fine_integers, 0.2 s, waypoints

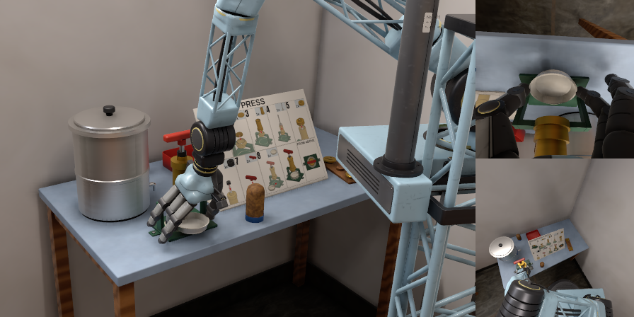R 363 536 43, 31 14 -94, -42 91 0, 86, tips 0 -59 176, 30 100 174, 0 50 178, -30 100 173. Camera -955 686 768, 90 -18 -38, -19 -98 3
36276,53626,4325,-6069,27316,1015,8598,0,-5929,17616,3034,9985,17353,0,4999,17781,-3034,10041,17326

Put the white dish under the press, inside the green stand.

36372,53610,4000,-6153,27236,1107,7184,0,-5344,17627,3034,10002,17331,0,4241,17711,-3034,10046,17321
